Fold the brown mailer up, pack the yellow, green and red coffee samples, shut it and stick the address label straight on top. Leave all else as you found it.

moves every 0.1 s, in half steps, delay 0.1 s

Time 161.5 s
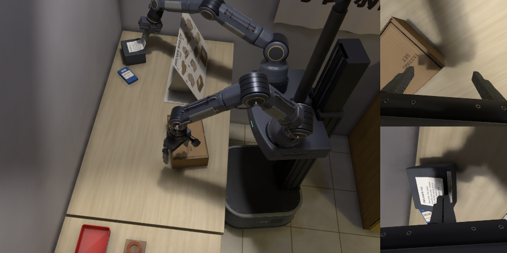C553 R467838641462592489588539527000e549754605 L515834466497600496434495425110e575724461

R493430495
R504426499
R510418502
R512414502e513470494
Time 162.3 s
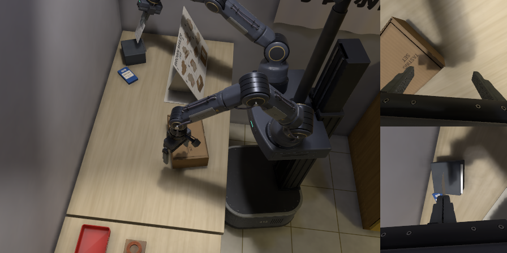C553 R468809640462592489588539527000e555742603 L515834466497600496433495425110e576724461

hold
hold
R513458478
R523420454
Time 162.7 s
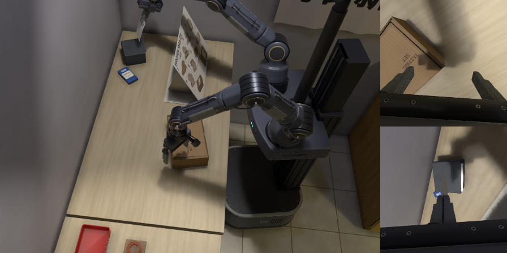C553 R469808640462592489588539527000e556740602 L515834466497600496434495425110e576724461

R529396435498500502500
R530406431499502504500
R528424419497504509500e553428448
R526446407498504510500e558432445
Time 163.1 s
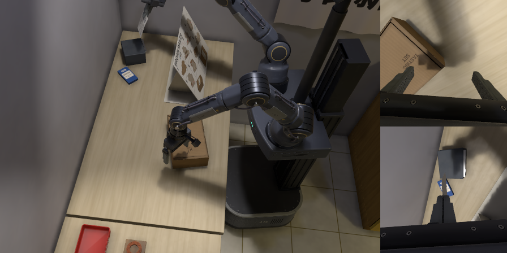C553 R474789627460591489587542526000e566725593 L515834466497600496434495425110e575724461

R524466391498502512500e563440446
R524482389498504514500e562450452
R523492385496504515500e560458455
R521494388496504515500e553466460
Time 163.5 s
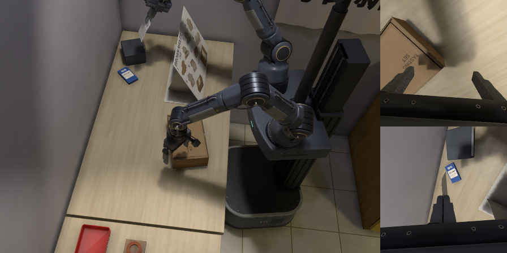C553 R478783605451586488583550522000e580713582 L515835466497600496434495425110e575724461

R521498388496504513500e549472462
R522500390498504512500e545476463
R527504387498502514500e545480461
R532510388496502515500e542484459
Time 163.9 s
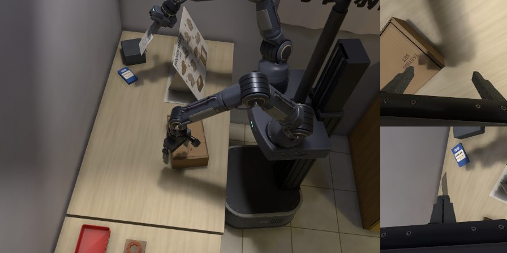C553 R482783582442581488579559519000e590707574 L515834466497600496433495425110e575724461

R534516394496504515500
R535520396496504513500 L500500502
R537524397498504512500 L497506509
R541526395498504514500 L492510515
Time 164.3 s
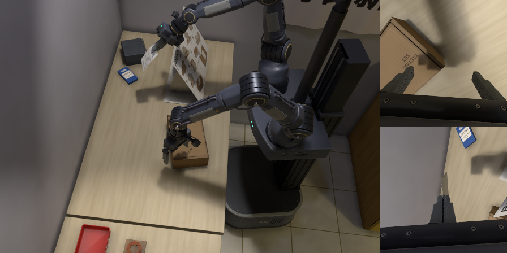C553 R489787560434574487573567515000e598706565 L515835466497600496434495425110e575725462

R541528399496504515500 L489514520
R544530400496504515500 L489516520500502502500
R547538408496502513500 L489516520
R553546411498502514500 L491514518
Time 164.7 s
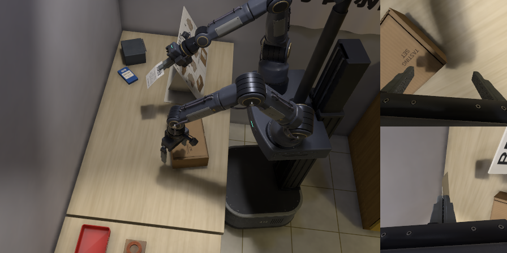C553 R498793539426567488566575512000e604707553 L512838470497600496433495426110e572727464

R558554427498504514500 L494506511
R563560432498504512500e509522442
R567566435498502510500e505526443 L502498502
R564566440497502507500
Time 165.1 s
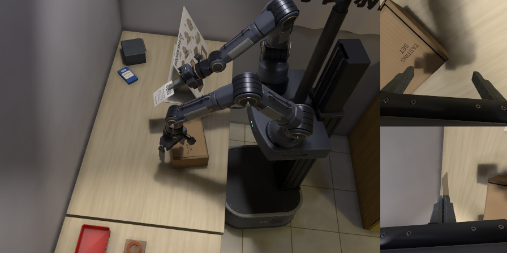C553 R510805523420559489559581509000e607712539 L511839472497600496433495426110e571728465

R565566438
R566568439
R565574446
R562582454
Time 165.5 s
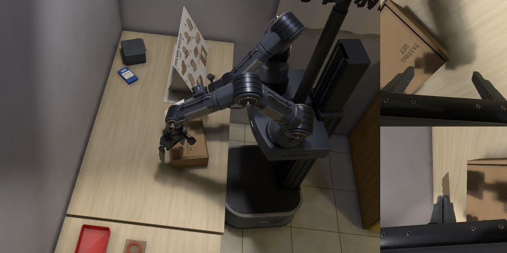C553 R523819510419557489557582508000e612721524 L511840472497600496433495426110e571728465

R558592467
R550596482
R538580496
R527558502
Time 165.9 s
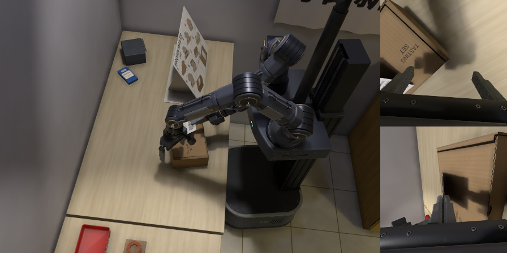C553 R534839504419557489557582508000e612734511 L511840472497600496433495426110e570728465

R515532504
R505512503500500500500
R502500502
hold
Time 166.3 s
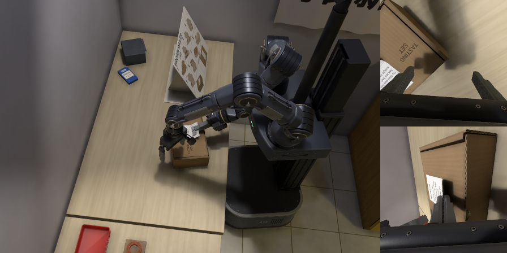C553 R536845504419557489557582508000e611738509 L511840472497600496433495426110e571728465

L499498508
L490500544
L482506580
L478522596
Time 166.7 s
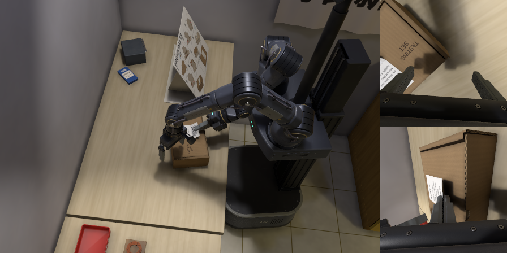C553 R536845504419557489557582508000e612738509 L510840477497600496433495426110e568730469

L482536584
L490538554
L499528520
L502516502
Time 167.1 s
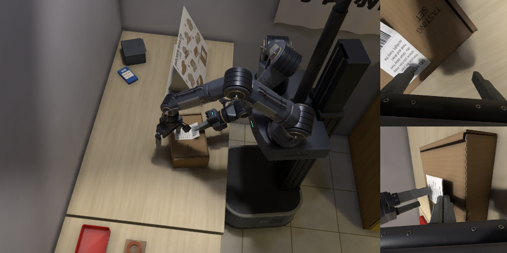C553 R536845504419557489557582508000e612738509 L506847491497600496433495426110e564735477

L504506499
L512492500
L527480502
L545482505
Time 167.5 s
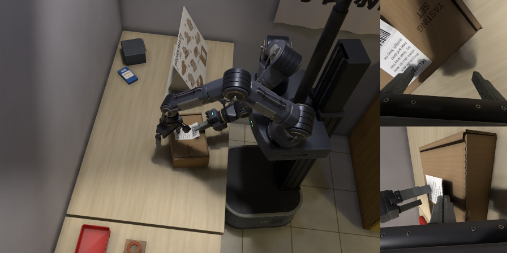C553 R536845504419558489557582508000e612738509 L508846491497600497433496426110e565733476

L554496506
L537516504
R500498502500500500510 L516526502
R500496502e493496505 L502520502
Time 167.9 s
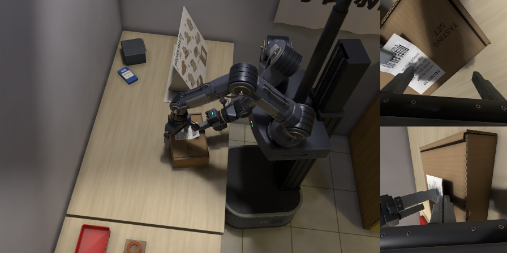C553 R536844504419557489557582508000e611738509 L516847492496600496433495426110e567730477

R500490502 L502512502
hold
R502490502
R512492502
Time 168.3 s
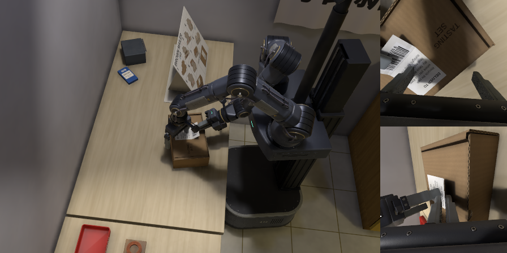C553 R536844504419558489557582508010e611736510 L516847492498600498433497426110e567731476

R517488504
R521486505
R523484505
R527482504
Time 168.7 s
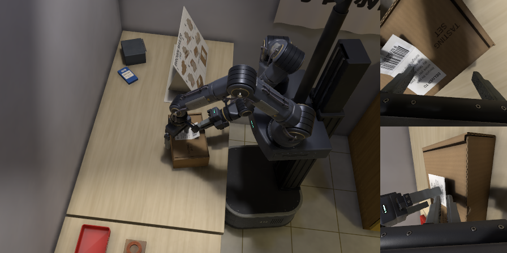C553 R539841505419557489557582508010e615734511 L516847492498600498433497426110e567731476

R523480505
R498484500503500491500
R471494496504500483500
R455512495502500486500
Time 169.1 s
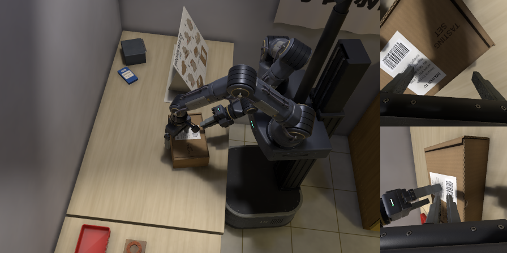C553 R541838505421560490560580509010e616730514 L516847492498600498433497426109e567731476

R457528496
R475534498
R494528499
R502520502
